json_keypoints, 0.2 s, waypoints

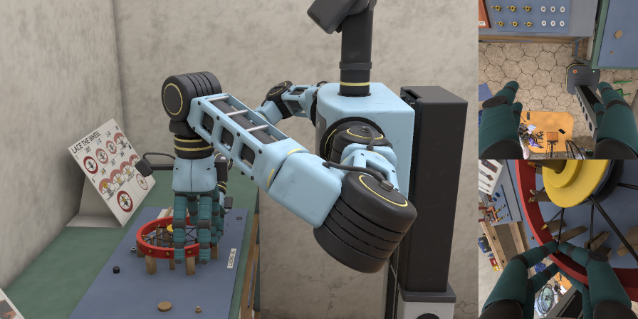R 395 -137 85, 8 69 -72, -14 -71 -69, 0, tips 19 -7 129, 19 7 130, -19 6 129, -19 -5 129. L 331 340 334, 0 0 -100, 0 -100 0, 112, tips 19 66 131, 19 -66 131, -19 -66 131, -19 66 131. Base. Camera 202 1058 683, 8 -95 -30, -100 -8 -2
{"right": {"points": [384.9, -220.0, 171.9, 395.9, -130.3, 92.2, 393.1, -144.5, 78.4], "thumb": [19.0, -7.3, 129.2], "index": [18.6, 7.2, 129.9], "middle": [-18.6, 5.6, 129.0], "ring": [-18.6, -4.9, 128.8]}, "left": {"points": [331.1, 340.4, 453.7, 330.9, 274.6, 333.7, 330.9, 406.3, 333.7], "thumb": [18.6, 66.1, 131.0], "index": [18.6, -66.1, 131.0], "middle": [-18.6, -66.1, 131.0], "ring": [-18.6, 66.1, 131.0]}, "base": [0.0, 0.0, 0.000]}

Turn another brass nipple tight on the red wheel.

{"right": {"points": [390.8, -205.3, 184.7, 397.3, -128.4, 92.2, 392.2, -144.5, 80.7], "thumb": [18.8, 5.3, 123.1], "index": [18.6, -15.0, 117.4], "middle": [-18.6, -13.0, 118.6], "ring": [-18.6, 13.4, 118.4]}, "left": {"points": [331.7, 340.0, 453.7, 331.5, 274.2, 333.7, 331.5, 405.9, 333.7]}, "base": [0.0, -0.1, 0.000]}
